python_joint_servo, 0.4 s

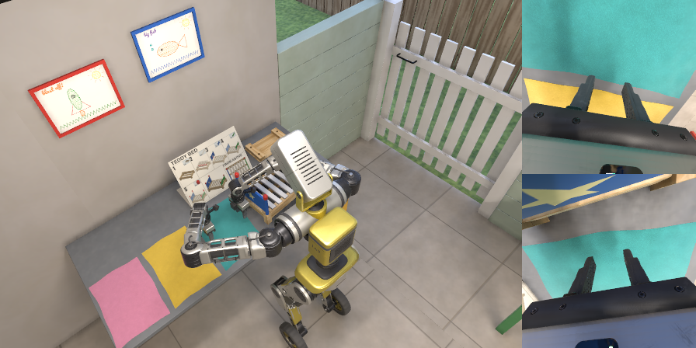R joints 91 -13 -113 63 103 -71 160, 430 118 70, -1 -1 -100, -100 -6 1, 46. L joints 89 61 -107 99 87 -73 -53, 435 318 70, -1 0 -100, -100 3 1, 45. Torso joints 399. Base. Camera -561 641 1606, 55 -37 -75, -63 -78 -7
right.servo_j([1.597, -0.233, -1.973, 1.093, 1.794, -1.231, 2.790])
right.gripper.move(0.046)
left.servo_j([1.562, 1.067, -1.870, 1.733, 1.518, -1.276, -0.925])
left.gripper.move(0.045)
torso.move(0.399)
base.move(0.000, 0.000, 0.000)

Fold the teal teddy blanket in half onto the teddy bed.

right.servo_j([1.531, -0.250, -2.025, 1.052, 1.770, -1.174, 2.778])
left.servo_j([1.491, 1.036, -1.895, 1.690, 1.479, -1.193, -0.921])
torso.move(0.398)
